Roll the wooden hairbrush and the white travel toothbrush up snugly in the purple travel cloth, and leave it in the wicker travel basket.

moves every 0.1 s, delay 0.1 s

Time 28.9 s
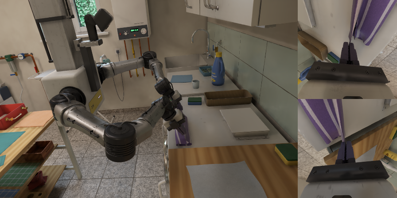C525 R524644448556583495582444492002e464596377 L530644507556583496418556508002e492583586

R478521501499500487500 L478521501499500487500
R484520501500500491500e496514499 L484520500499500491500
R488518501500500494500e497513500 L488518500500500494500
R491515500500500496516e497512500 L491515501500500496516
R494509500 L494509501
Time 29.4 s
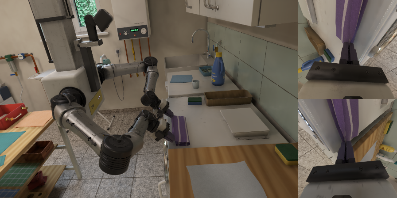C525 R512654449573568493568427493002e460606374 L518654508573568493432573506002e492593587

L498503501500500499500
L501500500
R501500500
hold
hold
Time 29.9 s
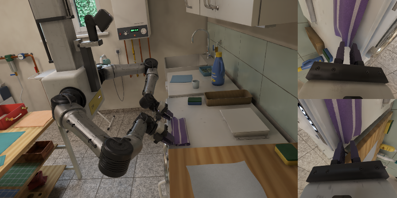C525 R511656449574567493567426493018e459608374 L516657508574567493434575506018e492596586

hold
hold
R494495500499500502500 L493495500500500502500e501492498
R488489500499499506540 L487490501501500506540e500488502
R491482500500499514540 L490482501501499515540e499480505
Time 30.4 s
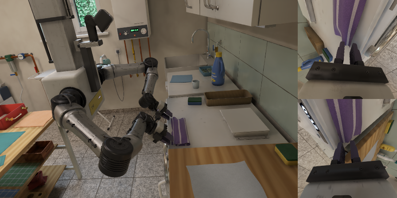C525 R509655449572569493568427494018e459607374 L514655508573568493432573507018e492594586

R497477500501500523540 L497477500501499524540
R506475499501501531540e508477504 L506474500502500531540
R512473500501500535540e511477508 L512473500502500535540
R513475500502500534540e514480514 L513474499501499534540
R511475501502500531540 L511475498500499531540
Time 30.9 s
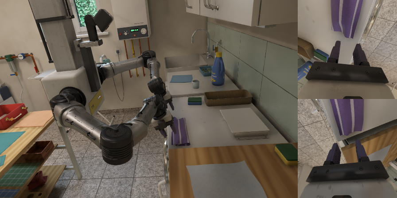C525 R510643449531595496595469492047e462596375 L516643508531595499405531508042e491582588

R507481500502500524538 L507482498500500524540
R504489501501500515500 L504489499500501515535
R501496500500500507500 L501496500500500507500
R500499500 L500499500
hold
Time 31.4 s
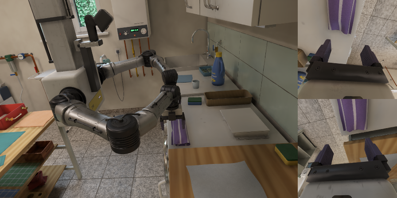C525 R513636449500600500600500492090e468591381 L519636508500600500400500509087e492579585

L500500500500500500500
hold
L500500500 B500501496
B500502488
B500503478
B500505469
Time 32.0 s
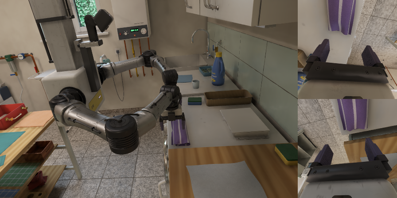C525 R513636448501600499599499490090e466591380 L519636506500600500401500510090e494579583

B500507460
B499509451
B499510444
B499511437
B498512432
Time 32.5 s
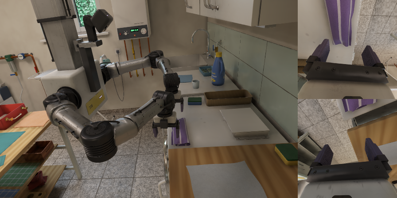C525 R503636432501600499597499474090e446591374 L518636489500600500403500526090e506579569

B497513427
B496514423
B495514420
B494514418
B493514418
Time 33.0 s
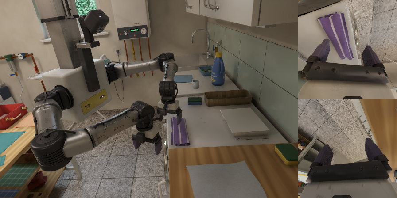C525 R480636411500600499586499449090e409591370 L510636462500600500414500551090e520579542

B493514419
B492513421
B491511423
B492510428
B492509433
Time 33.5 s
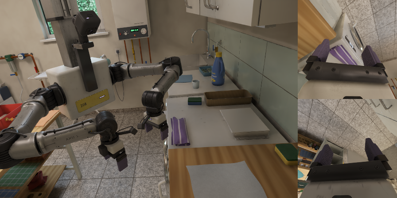C525 R443636396500600499565499424090e360591382 L488636434500600500435500576090e523579504

B492507438
B493506445
B494505453
B495504462
B496503471
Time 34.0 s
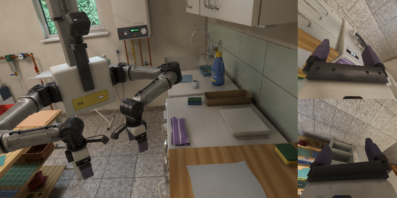C525 R418636393500600499549499413090e337591393 L470636422500600500451500587090e519579487

B497502480
B498501489
hold
hold
hold
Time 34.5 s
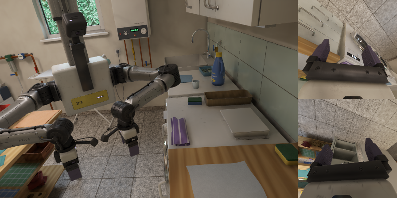C525 R410636394500600499543499410090e328591399 L463636419500600500457500590090e516579480

hold
hold
L504501506500497500500
L511502513500494500500
L522502524500489500500
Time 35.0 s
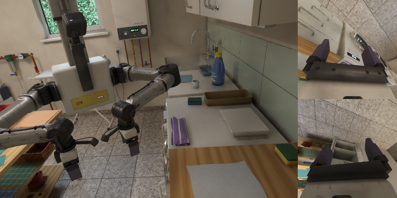C525 R410636393500600499543499410090e329591399 L464636419500600500456500590090e517579481

L531502534500485500500
L537501541500482500500e528498546
L540501543500480500500e526498550
L540502543501480500500e524500553
L540502543501480500500
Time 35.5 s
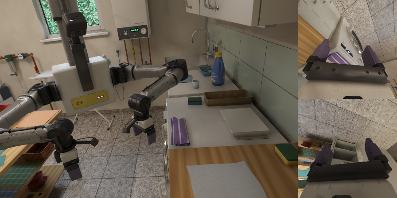C525 R410636393500600499543499410090e329591399 L481637437500600499432501573090e531579501

L540501543500480500500
L540502543500480500500
L540502544501480500500
L540502543501480500500
L539501542500480500500e501505558
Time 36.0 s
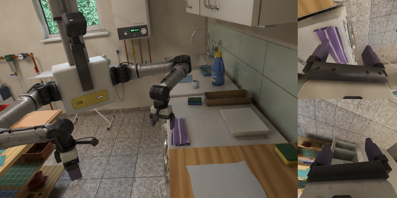C525 R410636393500600499543499410090e329591399 L504638459500600500410500543090e541582531

L538502542500480500500e497503556
L533506537501483500500
L527510529501487500500
L515514516500493500500
L505516505500497500500
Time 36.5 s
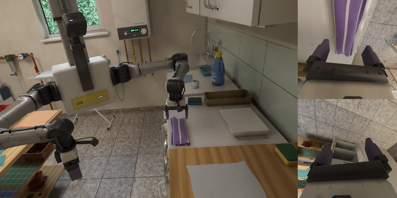C525 R410636394500600499543499410090e329591399 L523640479500600500401500512090e541585558

L500511500
L500504499
hold
hold
L499510500
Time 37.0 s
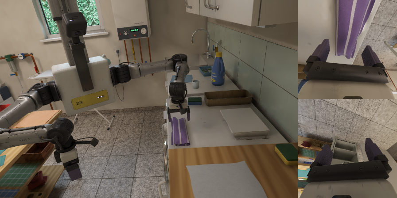C525 R410636393500600499543499410090e329591399 L525645480500600500400500509090e541587559

L499520500
L499524500
L500522500500500499500
L501518500
L501515500
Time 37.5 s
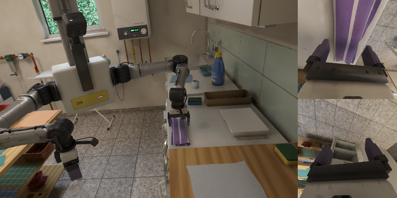C525 R410636393500600499543499410090e329591399 L524654480500600500400500509090e541589558

L500514500
L500514500
L500513500
L500511500
L500507500
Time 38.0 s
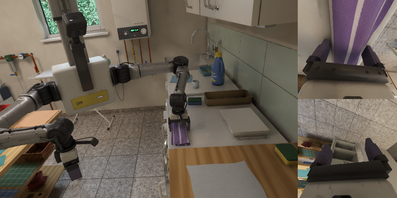C525 R410636393500600499543499410090e329591399 L525662480500600500400500509090e541591556

hold
hold
L500501500500500500496
hold
L500501500500500500496
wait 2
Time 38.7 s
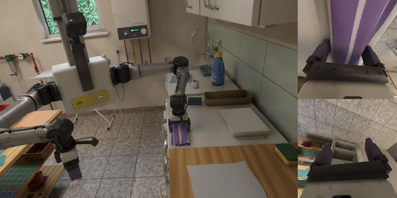C525 R410636393500600499543499410090e329591399 L525663480500600500400500509090e541591556

L500501500500500500496
hold
L500501500500500500496
hold
L499501500500500500496
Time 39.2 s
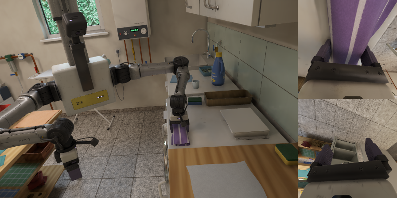C525 R410636393500600499543499410090e329591399 L525663480500600500400500509078e541591556

hold
L500501500500500500496
hold
L499501500500500500496
hold
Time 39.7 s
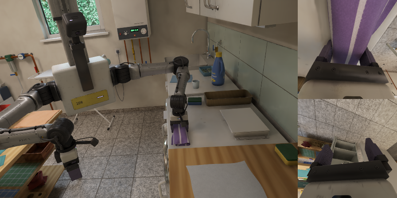C525 R410636393500600499543499410090e329591399 L525663480500600500400500509070e541591556

L500501500500500499496
hold
L500501500500500500496
hold
L500501500500500500496
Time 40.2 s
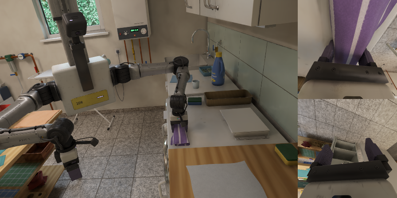C525 R410636393500600499543499410090e329591399 L525663480500600500400500509063e541591556

hold
hold
L499495500
L499488500
L499478500
L500469500
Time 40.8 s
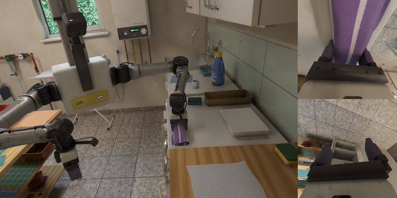C525 R410636393500600499543499410090e329591399 L524660480500600500400500509063e541591556

L504465503500499500500
L508467507500496500500
L517474515500491500500
L526481522500487500500
L534489529500483500500
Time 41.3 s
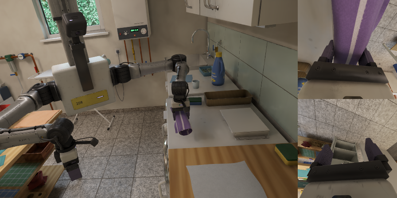C525 R410636393500600499543499410090e329591399 L530644484500600500400500500063e540588563

L538496533500480500500
L540499535500479500500
L540499535501480500500
L540499535501479500500
L540499534500479499500
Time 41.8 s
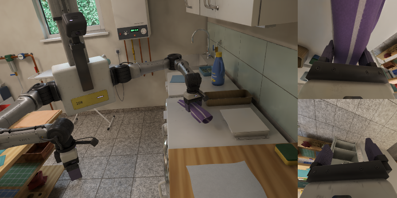C525 R410636393500600499543499410090e329591399 L551642501500600500407500464063e535589580

L540499535500479499500
L540499535500480500500
L540498535500480500500
L540498534500479499500
L540499534500479499500
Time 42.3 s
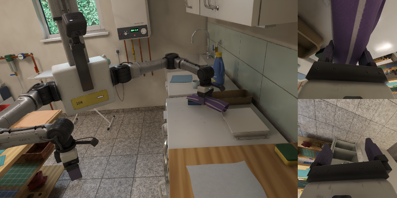C525 R410636393500600499543499410090e329591399 L573641519500600500427499431063e531590588

L540499534500480500500
L540499534501480500500
L540499534501479499500
L541499534500479499500
L540499533500480499500
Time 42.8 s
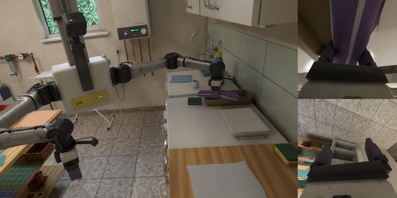C525 R410636393500600499543499410090e329591399 L596641537500600500459500409063e531589587

L535499529500482499500
L530499525500485499500
L523499519501489500500
L516499513501492500500
L509499505
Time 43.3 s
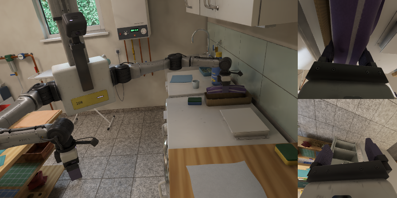C525 R410636393500600499543499410090e329591399 L612640550499600500486500401063e535589578

L503500501500499499500
hold
hold
hold
hold
L500507500
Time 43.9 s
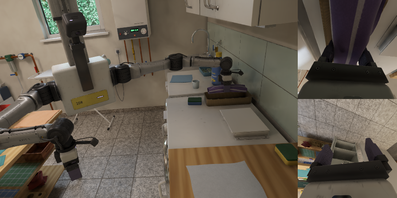C525 R410636393500600499543499410090e329591399 L614640551500600500488500401063e536589576

L500514500
L499519500
L500521500
L501521499500499500500
L501521500
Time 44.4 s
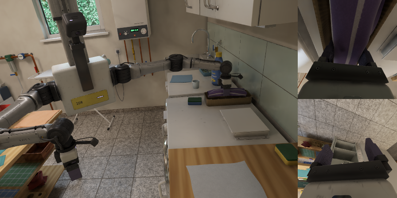C525 R410636393500600499543499410090e329591399 L614648551500600500488500401063e536590575

L500520500
L500518501
L500515500
L500511500
L500509500
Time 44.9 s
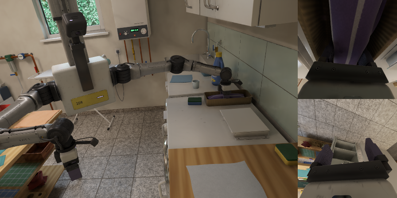C525 R410636393500600499543499410090e329591399 L614659551500600500489500401063e537593572

L500508500500500501510
L500505500
hold
hold
hold
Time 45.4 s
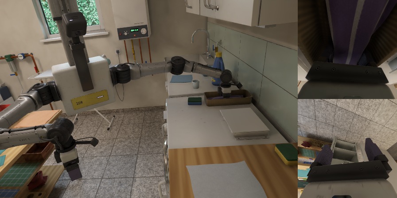C525 R410636393500600499543499410090e329591399 L614662551499600500489500401066e538594571

L500500500
hold
hold
L500493500
L499485500
L500473500500500499500
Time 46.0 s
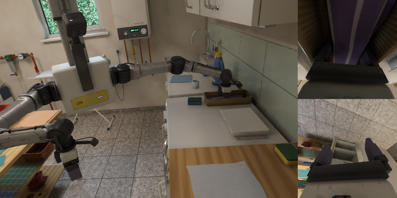C525 R410636393500600499543499410090e329591399 L614660551499600500489500401073e538594571

L500464500500500499517
L497460500
L492461501
L479463502
L466464503
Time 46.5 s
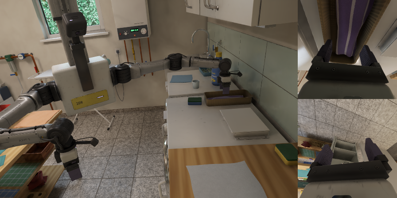C525 R410636393500600499543499410090e329591399 L611641551501600500489500401082e535589579

L459467504e477499541
L460471503e478501535
L469478501e484502523
L480486500
L491494500
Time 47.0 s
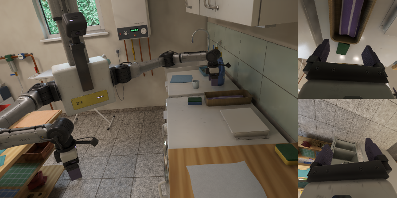C525 R410636393500600499543499410090e329590399 L593625553501600500489500401090e525588597

hold
hold
L500500499500501500500
hold
hold
hold
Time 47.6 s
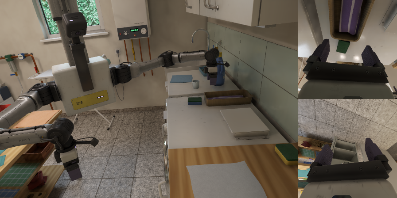C525 R410636393500600499543499410090e329591399 L591624553501600500488500401090e524589599

hold
hold
hold
hold
hold
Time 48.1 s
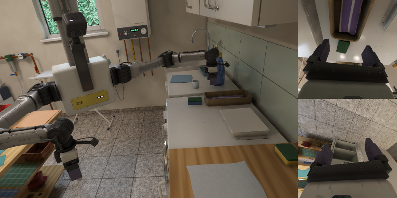C525 R410636393500600499543499410090e329591399 L591624553501600500488500401090e524589599

hold
